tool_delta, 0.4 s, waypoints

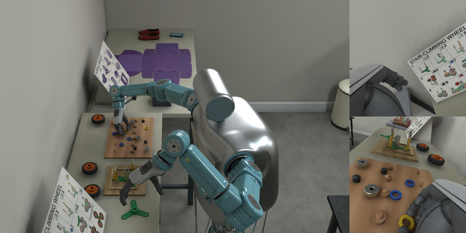R -244 1441 1891, 39 90 -17, -39 0 -92, 11, tips 18 27 106, 18 63 108, 6 43 73. L -95 1015 1016, 0 100 0, 96 0 29, 96, tips 15 12 123, 21 -106 124, 4 -106 125. Base. Camera 1437, 0 58 82, 100 0 0

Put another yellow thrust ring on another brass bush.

R523517476500500501496t499503499i500496498m500500496 L500500500 B500500500
